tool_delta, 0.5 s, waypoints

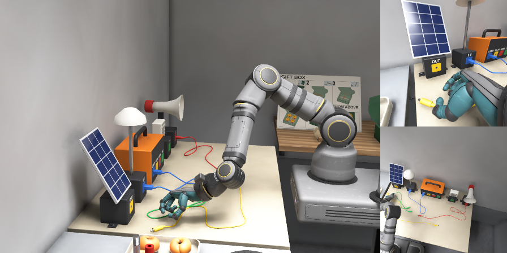R -61 550 1141, -56 71 -43, -61 0 80, 10, tips 15 23 90, 15 55 91, 5 36 63. Base. Camera 579, 0 25 97, 100 -1 0

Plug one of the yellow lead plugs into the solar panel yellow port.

R493491530499500499501t500500500i500500500m500500500 B500500500
